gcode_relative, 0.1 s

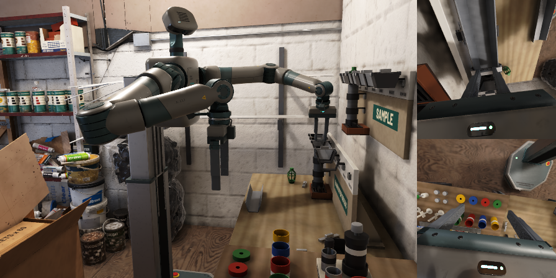R 338 -511 342, 0 0 -100, 0 100 0, 128. L 707 331 313, -1 22 -98, -100 0 1, 35. Base. Camera 522 -1449 640, -22 96 -18, 98 22 -3

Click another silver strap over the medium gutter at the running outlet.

T1 G91 G1 X-0.5 Y0.0 Z0.2 A0.0 B-0.1 C0.0 S128.0
T2 G91 G1 X-0.5 Y0.2 Z-3.7 A0.0 B0.0 C0.0 S26.7
